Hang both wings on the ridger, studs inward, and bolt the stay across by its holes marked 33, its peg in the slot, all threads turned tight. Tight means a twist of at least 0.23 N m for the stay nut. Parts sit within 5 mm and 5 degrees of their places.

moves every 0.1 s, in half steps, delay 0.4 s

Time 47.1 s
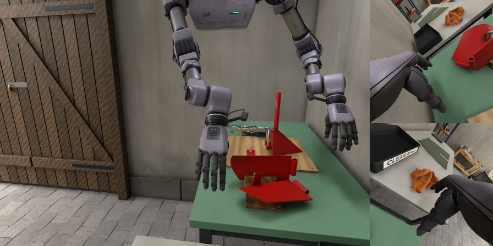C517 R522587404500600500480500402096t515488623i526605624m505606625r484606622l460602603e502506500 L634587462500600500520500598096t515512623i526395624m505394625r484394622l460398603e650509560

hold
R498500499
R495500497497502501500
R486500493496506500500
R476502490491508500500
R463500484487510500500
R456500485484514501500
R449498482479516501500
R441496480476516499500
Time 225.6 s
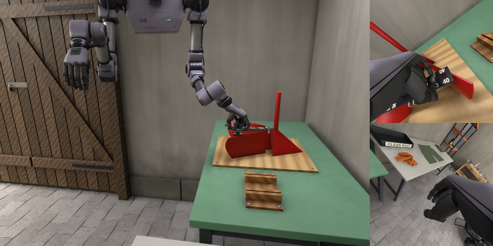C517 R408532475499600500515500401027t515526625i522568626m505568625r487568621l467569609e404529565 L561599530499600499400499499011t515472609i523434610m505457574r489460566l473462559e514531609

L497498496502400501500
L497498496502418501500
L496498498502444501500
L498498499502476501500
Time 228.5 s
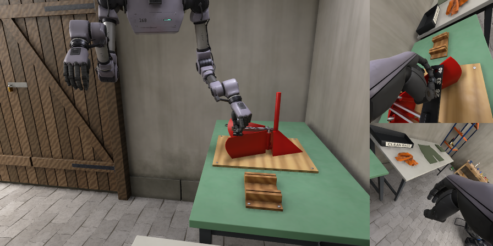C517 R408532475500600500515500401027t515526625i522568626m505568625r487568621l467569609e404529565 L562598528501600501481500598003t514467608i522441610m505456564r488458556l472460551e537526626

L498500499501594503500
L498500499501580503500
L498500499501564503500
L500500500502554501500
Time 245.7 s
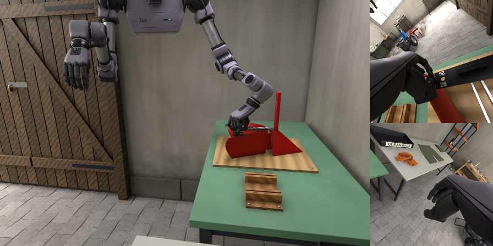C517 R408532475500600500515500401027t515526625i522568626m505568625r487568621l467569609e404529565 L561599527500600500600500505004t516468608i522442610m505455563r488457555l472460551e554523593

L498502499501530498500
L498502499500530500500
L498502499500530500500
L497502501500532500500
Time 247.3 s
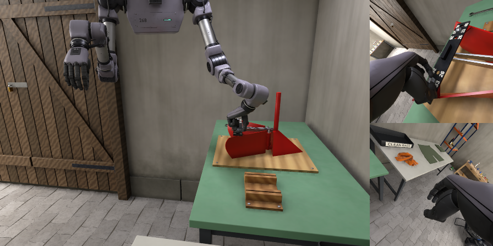C517 R409532475500600500515500401027t515526625i522568626m505568625r487568621l467569609e404529565 L560599528500600500567500426004t515468608i522442610m505455563r488457555l472460551e541523574

Lt503483492i499517488
L497502501500498500500t501494498i500506497
L498500499500492500500t500501500i500499500
L498500499500482500500
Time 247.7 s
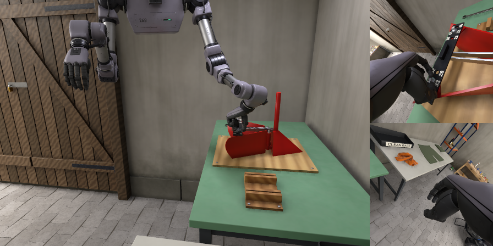C517 R409532475500600500515500401027t515526625i522568626m505568625r487568621l467569609e404529565 L560599528500600500563500422004t515468608i522442610m505455563r488457555l472460551e540523573

L498502499500462500500t500501500i500499500
L503502499500440500500t500501500i500499500
L504502500500418500500t500503500i500497500
L504502500500400500500t500506501i501493500m500501503r500501503l500501502
L504500500500394500500t501506500i501493499m500501506r500501505l500501504
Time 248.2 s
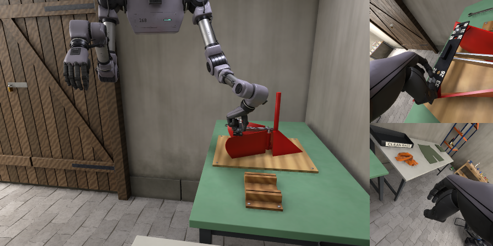C517 R408532475500600500515500401027t515526625i522568626m505568625r487568621l467569609e404529565 L560598528500600500570500429006t515469608i522441610m505455563r488457555l472460551e541523574

L504498500499390502500t500502500i500497499m500500506r500501506l501502505
L506498501497390501500t500498500m500500506r500501506l500501505
L505500503497392501500i500502500m500500505r500501505l500501504
L504500502497390501500i500501500m500500504
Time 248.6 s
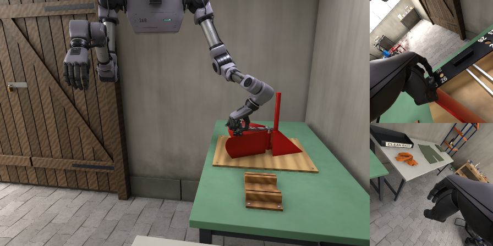C517 R408532475500600500515500401027t515526625i522568626m505568625r487568621l467569609e404529565 L561599527501600501600499495014t515475609i523434610m505456566r488458558l473461553e553523590

L504500502498394499500
L502498501496418498500r500500501l500500501
L500498500496442500500m500500501
L502498501498472499500
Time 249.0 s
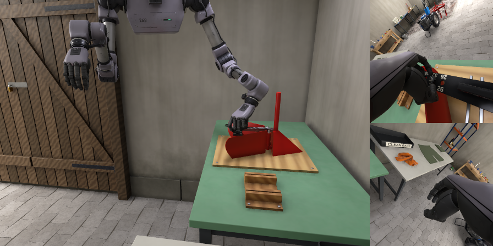C517 R408532475500600500515500401027t515526625i522568626m505568625r487568621l467569609e404529565 L562599528500600501571499570012t515473609i523435610m505456573r489460565l473463559e556522613

hold
hold
L500502500498500499500
hold
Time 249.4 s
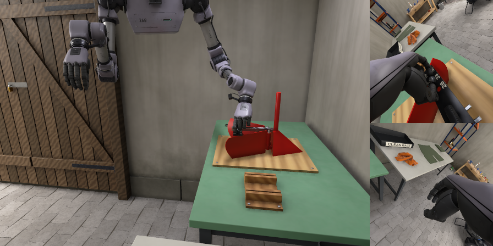C517 R408532475500600500515500401027t515526625i522568626m505568625r487568621l467569609e404529565 L562599528499600500535500594012t516472609i523435610m505456574r489460566l473463560e550523622

hold
Lt500499500i500502500
L498500499t500495500i500505500
hold
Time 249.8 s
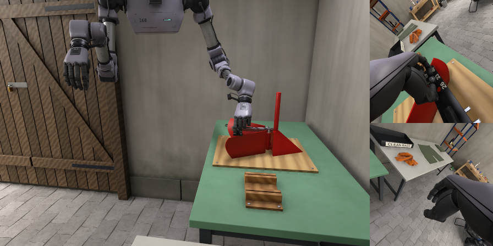C517 R408532475500600500515500401027t515526625i522568626m505568625r487568621l467569609e404529565 L562599528500600500533500594012t516472609i523435610m505456574r489460566l473463560e549523623

Li500505500
Lt500498500i500505500
Lt500502499i500501499
Lt501494496i500507495m500500498r500500499l500500499
Lt502485492i499515490m500500497r500500497l500500497
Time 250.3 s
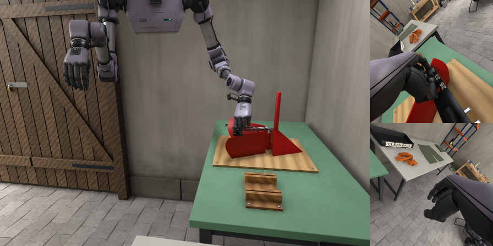C517 R408532475500600500515500401027t515526625i522568626m505568625r487568621l467569609e404529565 L562599528500600500534500594005t516468609i522440610m505456574r489460566l473463560e549523623

Lt503480489i499520487m500500497
Lm500500497r500500497l500500497
Lt503479489i498521486m500500497r500500497
Lm500500497l500500498
Lm500500497r500500497l500500498
Lm500500497l500499498
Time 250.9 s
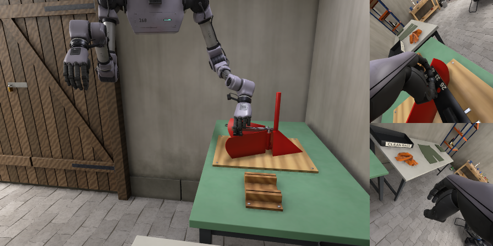C517 R408532475500600500515500401027t515526625i522568626m505568625r487568621l467569609e404529565 L561599528500600500534500594004t516467607i522441609m505456571r489460563l473463557e549523623

L499502502500506500500m500500497r500499497l500499498
L499502502500512500500
L500502500502520501500m500500497r500499498l500499498
L500502500502528501500
